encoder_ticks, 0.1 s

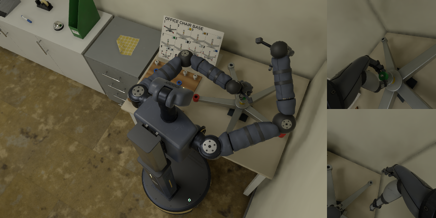R joints 107 38 -70 81 -107 95 -141, 620 -220 1175, 0 0 -100, 100 0 0, 96, tips 15 -12 123, 21 106 124, 4 106 125, -13 107 122, -28 104 102. L joints 90 -4 -87 92 54 -89 84, 489 -161 939, 0 0 -100, -98 18 0, 21, tips 16 -28 124, 24 -64 126, 7 -64 126, -10 -43 56, -22 -42 51. Torso joints 616. Base. Camera -302 -423 2300, 29 37 -88, 65 -76 -11
3265,2485,1255,2970,835,3127,445,96,15,-12,123,21,106,124,4,106,125,-13,107,122,-28,104,102,3076,2005,1054,3090,2658,1036,3006,21,16,-28,124,24,-64,126,7,-64,126,-10,-43,56,-22,-42,51,616,0,0,2048

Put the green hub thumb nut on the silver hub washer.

3265,2484,1255,2969,835,3126,445,96,15,-12,123,21,106,124,4,106,125,-13,107,122,-28,104,102,3068,2014,1049,3095,2652,1059,2982,6,18,-50,117,21,-51,122,6,-54,122,-11,-43,55,-21,-41,52,616,0,0,2048
